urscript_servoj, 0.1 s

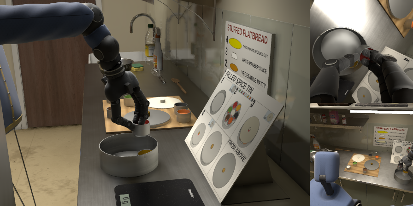R joints 125 53 -114 113 -65 16 105, 761 -259 133, 24 27 -93, 63 69 36, 6, tips 0 -18 176, 15 11 178, -15 10 178. Torso joints 583. Base. Camera 983 -1384 560, -13 94 -30, 99 13 -1
servoj([2.1839, 0.9302, -1.9885, 1.9774, -1.1346, 0.2795, 1.8402])
rq_move(245)
set_thumb([0.000, -0.018, 0.176])
set_index([0.015, 0.011, 0.178])
set_middle([-0.015, 0.010, 0.178])
set_torso([0.583])
set_base([0.000, 0.000, 0.0000])

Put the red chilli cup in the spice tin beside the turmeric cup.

servoj([2.1737, 0.9395, -1.9944, 1.9688, -1.1297, 0.2662, 1.8115])
rq_move(255)
set_thumb([0.000, -0.006, 0.172])
set_index([0.015, 0.002, 0.174])
set_middle([-0.015, 0.003, 0.174])
set_base([0.000, 0.000, -0.0001])
